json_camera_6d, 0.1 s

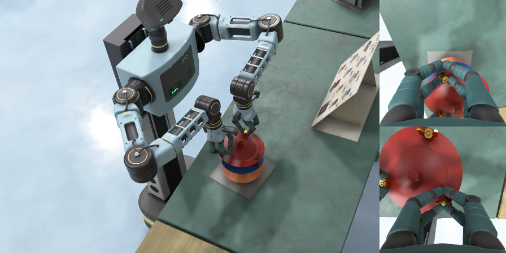R 129 87 1682, 31 70 64, -45 70 -55, 0, tips 19 -6 130, 19 6 130, -19 9 128, -19 -7 127. L 217 4 1744, 16 62 76, 76 42 -50, 0, tips 18 6 130, 19 -7 131, -19 -8 130, -19 19 132. Base. Camera 2292, -13 -66 -74
{"right": {"position": [0.129, 0.087, 1.682], "rotation": [0.835, 0.117, -0.538, -0.453, 0.703, -0.549], "gripper": 0.000, "thumb": [0.019, -0.006, 0.130], "index": [0.019, 0.006, 0.130], "middle": [-0.019, 0.009, 0.128], "ring": [-0.019, -0.007, 0.127]}, "left": {"position": [0.217, 0.004, 1.744], "rotation": [0.629, -0.662, 0.407, 0.760, 0.415, -0.500], "gripper": 0.000, "thumb": [0.018, 0.006, 0.130], "index": [0.019, -0.007, 0.131], "middle": [-0.019, -0.008, 0.130], "ring": [-0.019, 0.019, 0.132]}, "base": [0.000, 0.000, 0.000]}

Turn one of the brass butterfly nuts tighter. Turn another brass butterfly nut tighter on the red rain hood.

{"right": {"position": [0.131, 0.082, 1.678], "rotation": [0.863, 0.050, -0.503, -0.379, 0.722, -0.578], "gripper": 0.005, "thumb": [0.019, -0.013, 0.131], "index": [0.019, 0.011, 0.131], "middle": [-0.019, 0.014, 0.131], "ring": [-0.019, -0.014, 0.130]}, "left": {"position": [0.217, 0.004, 1.745], "rotation": [0.632, -0.661, 0.406, 0.758, 0.417, -0.501], "gripper": 0.000, "thumb": [0.018, 0.005, 0.129], "index": [0.019, -0.003, 0.129], "middle": [-0.019, -0.005, 0.129], "ring": [-0.019, 0.010, 0.129]}, "base": [0.000, 0.000, 0.000]}
